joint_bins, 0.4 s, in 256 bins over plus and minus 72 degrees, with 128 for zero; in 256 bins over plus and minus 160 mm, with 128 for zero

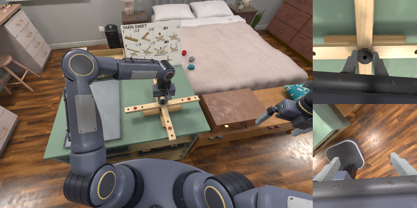R joints -17 -12 -37 106 -27 77 1, 287 -420 253, 0 0 -100, -30 -95 0, 110. L joints -4 53 36 87 -50 68 -111, 483 4 99, 0 0 -100, -18 98 0, 32. Torso joints 490. Base. Camera 45 5 693, 57 5 -82, 8 -100 0

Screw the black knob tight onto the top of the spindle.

128 128 128 128 128 128 128 255 135 133 140 128 118 135 53 101 128 128 128 128
